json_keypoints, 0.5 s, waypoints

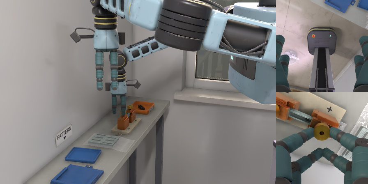R 443 -471 86, 0 0 -100, 0 100 0, 18, tips 19 -17 130, 19 17 131, -19 6 127, -19 -4 127. L 485 1 359, 0 0 -100, 0 -100 0, 112, tips 19 66 131, 19 -66 131, -19 -66 131, -19 66 131. Base. Camera 478 938 618, -8 -95 -30, -100 8 1
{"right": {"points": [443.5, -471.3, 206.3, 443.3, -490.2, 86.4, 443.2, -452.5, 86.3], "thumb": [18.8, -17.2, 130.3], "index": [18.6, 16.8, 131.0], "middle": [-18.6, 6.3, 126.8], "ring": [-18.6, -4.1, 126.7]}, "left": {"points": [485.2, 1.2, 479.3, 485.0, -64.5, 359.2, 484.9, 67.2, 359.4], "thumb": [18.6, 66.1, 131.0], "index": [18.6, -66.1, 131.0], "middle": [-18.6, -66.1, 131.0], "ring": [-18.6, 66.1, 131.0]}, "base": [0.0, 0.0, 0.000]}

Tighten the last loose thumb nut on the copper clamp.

{"right": {"points": [428.9, -489.9, 207.1, 417.0, -492.6, 87.1, 439.7, -487.7, 87.0], "thumb": [18.9, 3.0, 121.3], "index": [18.6, -14.5, 113.4], "middle": [-18.6, -12.1, 115.7], "ring": [-18.6, 13.9, 115.0]}, "left": {"points": [485.0, 1.2, 479.5, 484.8, -64.6, 359.5, 484.7, 67.1, 359.6]}, "base": [-0.1, 0.1, 0.000]}
